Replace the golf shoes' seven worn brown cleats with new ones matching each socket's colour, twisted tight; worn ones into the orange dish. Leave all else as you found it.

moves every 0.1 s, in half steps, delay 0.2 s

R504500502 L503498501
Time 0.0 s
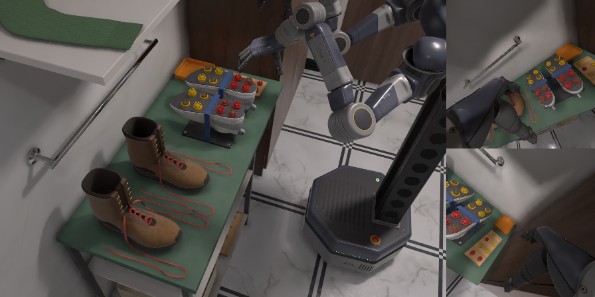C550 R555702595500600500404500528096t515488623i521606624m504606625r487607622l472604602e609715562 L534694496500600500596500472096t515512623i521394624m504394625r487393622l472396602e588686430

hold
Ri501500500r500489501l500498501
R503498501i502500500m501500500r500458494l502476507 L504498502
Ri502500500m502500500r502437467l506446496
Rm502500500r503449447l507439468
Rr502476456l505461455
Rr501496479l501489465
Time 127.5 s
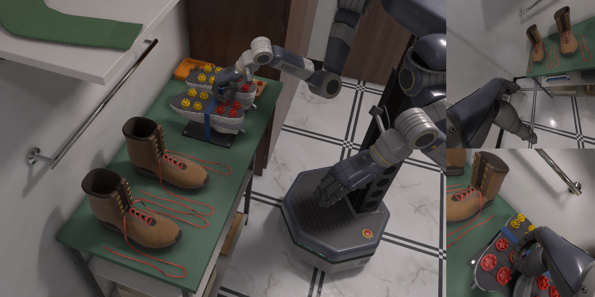C550 R507744518499600500401499513008t514536622i523558624m506559625r491541557l479541552e597736528 L577705391500600500597500523096t515512623i521394624m504394625r487393622l472396602e661704398

Rt503507498i500498500l500499502
Rr500500502
Rt502503499i500501500m500497498r500500502
R503508501t502496501i500506501m500503500r501498503l500500503
Rt501490502i500510501m500507500r500497504l500500504
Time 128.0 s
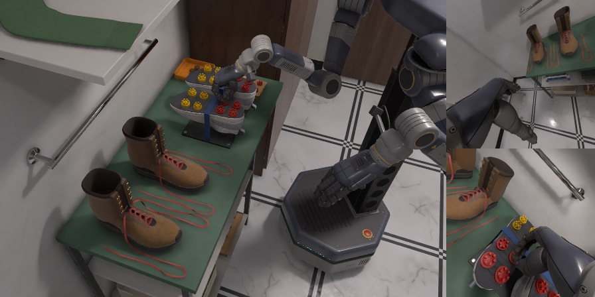C550 R507744518499600500400499510007t514536622i523557624m506560625r490542559l478540553e598736528 L577705391500600500597500523096t515512623i521394624m504394625r487393622l472396602e661704398

Rt501489503i501510502m500508501r500498504l500499503
Rt502487503r500500502l500500502
Rt502486502m500502500r500500502l500500502
Rt503485503r500500502
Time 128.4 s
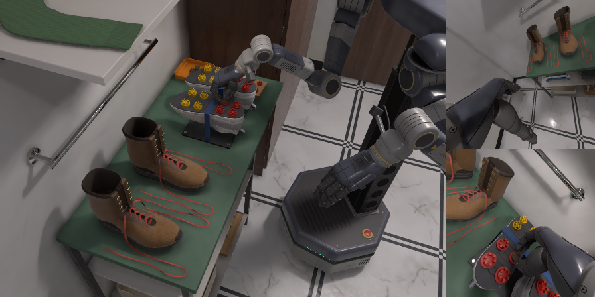C550 R507744518499600500400499509017t513535623i524567625m506567625r490539563l478540557e597736528 L577705391500600500597500523096t515512623i521394624m504394625r487393622l472396602e661704398

R507508503501506497500t502485503i500499500r500500502l501500501
R502504503499538498500t500497501r500501501l501499501
R501500502500570500500t499504499r500501501
R503500501500586500500t500505499
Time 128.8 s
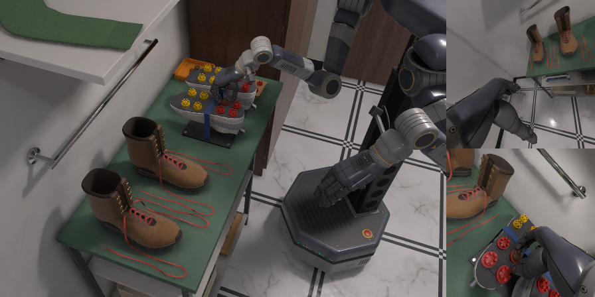C550 R507745518500600500401500515032t516521625i524567626m506568625r490539565l478540559e598736528 L577705391500600500597500523096t515512623i521394624m504394625r487393622l472396602e661704398

R503498501500590500500t500504499
R501498502500590500500
R501498504501584502500t500505500i500495500m500496500
R501498504501556502500i500494500m500495500
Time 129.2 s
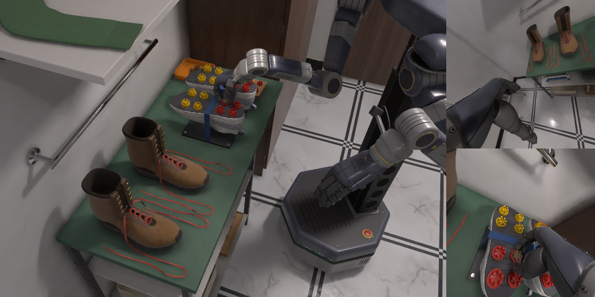C550 R508745518500600499429501570026t515526624i524567626m506568625r490540566l479539560e595730521 L577705391500600500597500523096t515512623i521394624m504394625r487393622l472396602e661704398

R501498504500524500500t500504500i500493500m500495500
R502498503499492498500t500499500i500493500m500495500
R502500503499466498500i499499499m500495500
R503500501500446500500t500502500i499496499m500499500e529532514
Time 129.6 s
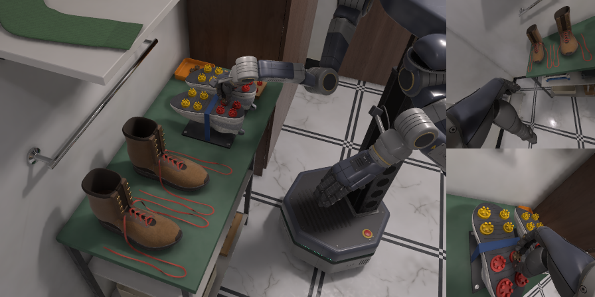C550 R507745518500600500457500590019t515529625i524562626m506563625r490540566l479539560e590723517 L577705391500600500597500523096t515512623i521394624m504394625r487393622l472396602e661704398

R503500501500436500500t500514496i498492497m500497498r500500499l500500499
R503500501498428501500t501524492i498486496m499492496r500500497l500500497
R503500501498420501500t502530488i497482493m499488494l501500497
R501500502500416500500t503528489r500500497
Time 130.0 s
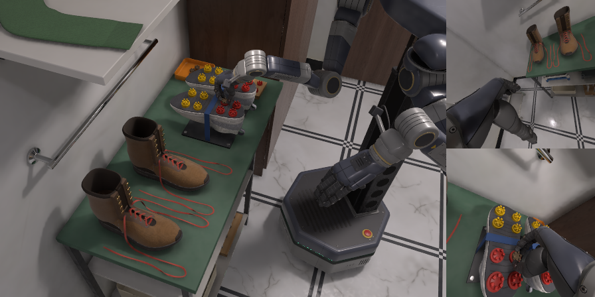C550 R507745518500600500428500570018t515529625i524561626m506561625r490540566l479539559e595729520 L577705391500600500597500523096t515512623i521394624m504394625r487393622l472396602e661704398

R502500503500422500500m500487494r500500497l501501498
R502498503500452500500t505527490l500500498
Rt505525491i496485494m500489495r500500497l500500498
R503500501500498500500t505523492i496486495r500500497l500500498
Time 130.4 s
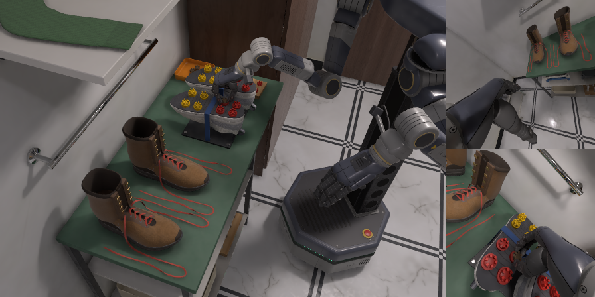C550 R507745518500600500401500513014t513531624i525560626m506561625r490540562l479540556e598736528 L577705391500600500597500523096t515512623i521394624m504394625r487393622l472396602e661704398

Rt504520494i497488496m499491497l500501498
R504500502500494500500t504518495i498489497m499492497r500501497l500501498
R502504503499462498500t504516495m499493497l500501498
R502508503499430498500t504515496i498489497
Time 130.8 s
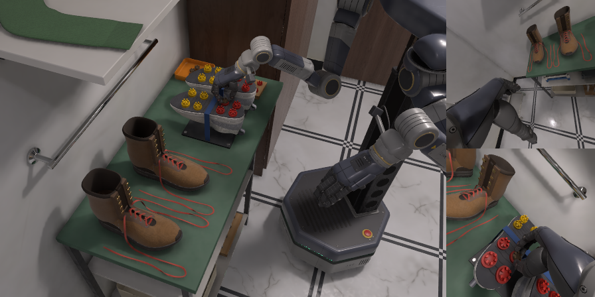C550 R507745518500600500400500509015t513531624i524560626m506561625r490540559l479540553e598736528 L577705391500600500597500523096t515512623i521394624m504394625r487393622l472396602e661704398

R502508503500414500500t504514496m500494497r499501499l500501499e477502520
R502508503500410500500t504512497i498491497m500495498l500501499
R502508503499410498500t503511497m500496498r500502499
R502506503499410498500t503510497i498492497m500496499
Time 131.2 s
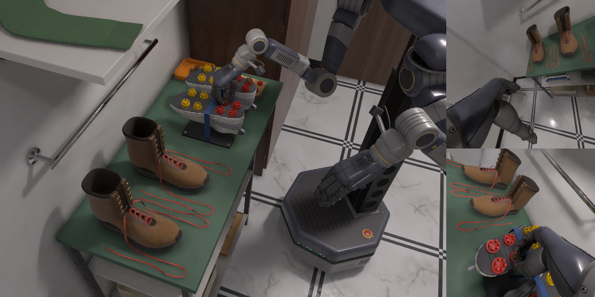C550 R507745518500600500409500459015t514530624i525560626m506561625r490541557l478541551e595737532 L577705391500600500597500523096t515512623i521394624m504394625r487393622l472396602e661704398

R502504503500410500500m500497499
R502502503500410500500t503509498i498493498e435466514
R502502503499410498500
R502502503499416498500m500498499
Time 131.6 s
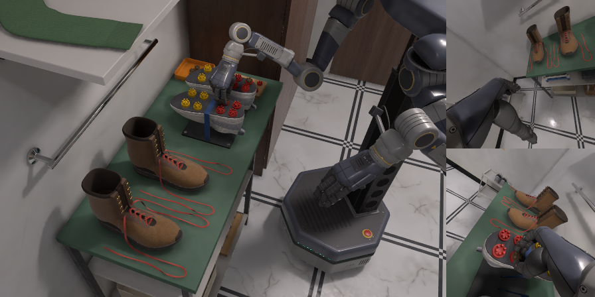C550 R507745518500600500454500411016t514529624i524560626m506561625r490543556l478542551e583733536 L577705391500600500597500523096t515512623i521394624m504394625r487393622l472396602e661704398

R503502505500448500500r499500500
R503502505500480500500t502509498m500499500l500500501
hold
R502502503r500500501
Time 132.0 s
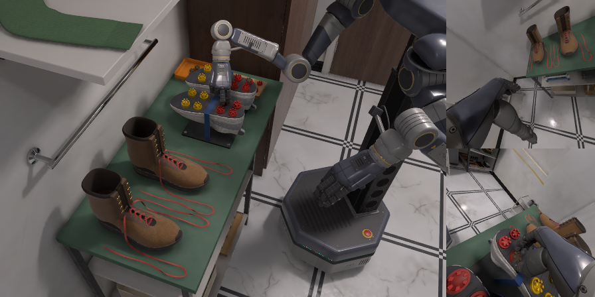C550 R507745518500600500500500400017t515529624i524561626m506561625r490543556l478542551e572727539 L577705391500600500597500523096t515512623i521394624m504394625r487393622l472396602e661704398

R502500503t502510498m500497499
R502488503t503513497i499491497m500496498
R500472507502502499500r500501499
R496458527500512500500l501500499
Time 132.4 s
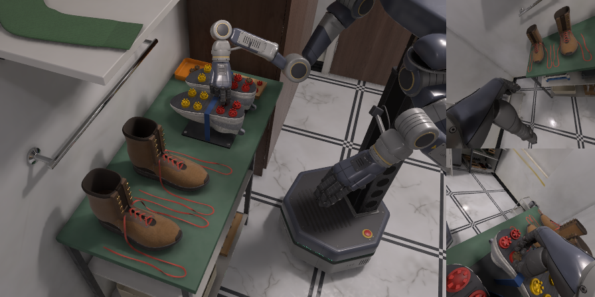C550 R508745518500600500501500400017t514529624i524561626m506561625r490542557l478542552e571726539 L577705391500600500597500523096t515512623i521394624m504394625r487393622l472396602e661704398

R489456553500526500500i498491497
R483472586500544500500
R476490612500556500500e494506523
R475498625500560500500e493506526
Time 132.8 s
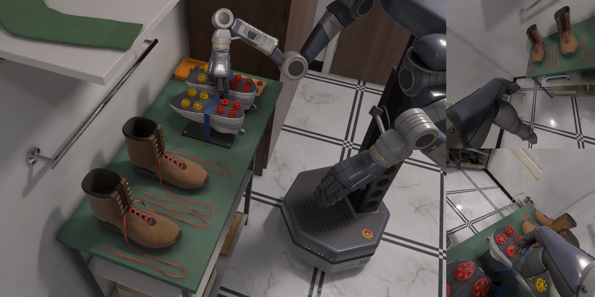C550 R506737526500600500488500401016t515529624i525560626m506561625r490543556l478542551e569724540 L577705391500600500597500523096t515512623i521394624m504394625r487393622l472396602e661704398

R475500625500562500500e491506530
R474500623500562500500e489504531
R474500623500562500500e487498530
R474498623500562500500
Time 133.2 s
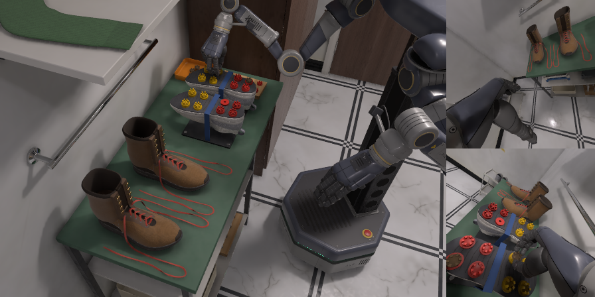C550 R499737552500600500444500417016t515529625i525560626m506561625r490543556l478542551e567726546 L577705391500600500597500523096t515512623i521394624m504394625r487393622l472396602e661704398

R475498622503562501500
R475500622503562501500
R474500623500560500500
R473502621500560500500e479482530
